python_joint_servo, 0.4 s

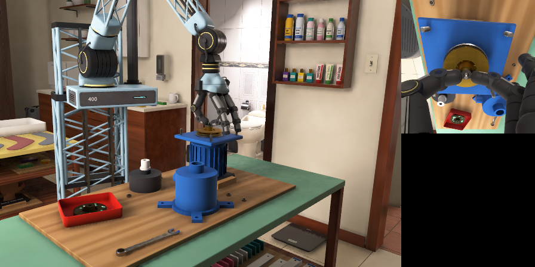R joints -9 31 15 111 -13 39 15, 636 222 1012, 2 0 -100, 95 30 2, 13, tips 0 -22 158, 30 95 176, 0 14 160, -30 94 176. Torso joints 565. Base. Camera 1687 -441 1240, -84 50 -21, 51 86 2
arm.servo_j([-0.158, 0.533, 0.265, 1.932, -0.218, 0.682, 0.255])
arm.gripper.move(0.013)
arm.move_thumb(0.000, -0.022, 0.158)
arm.move_index(0.030, 0.095, 0.176)
arm.move_middle(0.000, 0.014, 0.160)
arm.move_ring(-0.030, 0.094, 0.176)
torso.move(0.565)
base.move(0.000, 0.000, 0.000)

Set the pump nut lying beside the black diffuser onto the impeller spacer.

arm.servo_j([-0.150, 0.509, 0.269, 1.925, -0.205, 0.712, 0.251])
arm.gripper.move(0.024)
arm.move_thumb(0.000, -0.025, 0.158)
arm.move_index(0.030, 0.120, 0.161)
arm.move_middle(0.000, 0.021, 0.160)
arm.move_ring(-0.030, 0.120, 0.160)
